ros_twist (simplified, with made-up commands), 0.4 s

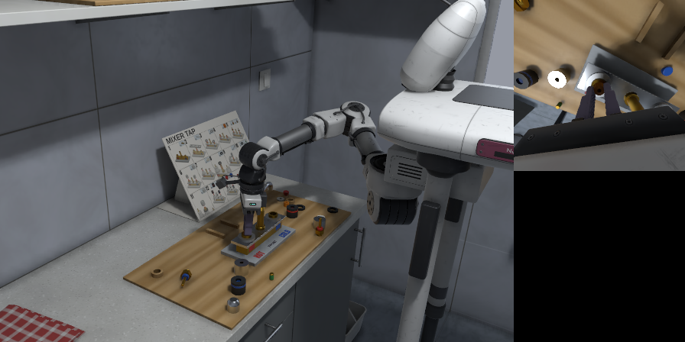R 618 77 94, 5 4 -100, 64 -77 0, 17. Base. Camera -73 1123 801, 49 -78 -39, -84 -55 3

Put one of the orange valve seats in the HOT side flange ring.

twist: {linear: {x: 0.003, y: 0.002, z: -0.003}, angular: {x: -0.05, y: 0.08, z: 0.00}}
gripper: {position: 0.000}
cmd_vel: {linear: {x: 0.000, y: 0.000}, angular: {z: 0.000}}
